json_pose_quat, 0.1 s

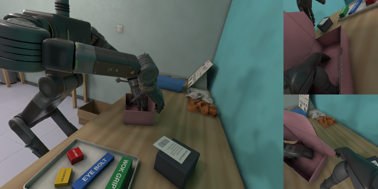R 510 -137 158, -43 37 -82, 86 45 -25, 96, tips 15 -12 123, 21 107 124, 4 107 125, -12 107 122, -27 101 104. L 428 51 14, 2 -2 -100, -72 69 -3, 96, tips 15 13 122, 21 -105 124, 4 -109 125, -13 -107 121, -28 -104 102. Base. Camera 581 -698 423, -15 92 -37, 97 21 12
{"right": {"position": [0.510, -0.137, 0.158], "rotation": [0.296, -0.525, -0.797, -0.037], "gripper": 0.096, "thumb": [0.015, -0.012, 0.123], "index": [0.021, 0.107, 0.124], "middle": [0.004, 0.107, 0.125], "ring": [-0.012, 0.107, 0.122], "little": [-0.027, 0.101, 0.104]}, "left": {"position": [0.428, 0.051, 0.014], "rotation": [0.008, -0.395, 0.919, -0.012], "gripper": 0.096, "thumb": [0.015, 0.013, 0.122], "index": [0.021, -0.105, 0.124], "middle": [0.004, -0.109, 0.125], "ring": [-0.013, -0.107, 0.121], "little": [-0.028, -0.104, 0.102]}, "base": [0.000, 0.000, 0.000]}

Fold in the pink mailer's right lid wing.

{"right": {"position": [0.479, -0.134, 0.154], "rotation": [0.297, -0.524, -0.797, -0.036], "index": [0.021, 0.106, 0.124], "middle": [0.004, 0.106, 0.125], "ring": [-0.012, 0.107, 0.121], "little": [-0.028, 0.104, 0.102]}, "left": {"position": [0.426, 0.052, 0.007], "rotation": [0.001, -0.396, 0.918, 0.001], "gripper": 0.090, "thumb": [0.016, 0.006, 0.124], "index": [0.021, -0.106, 0.124], "middle": [0.004, -0.100, 0.127]}}
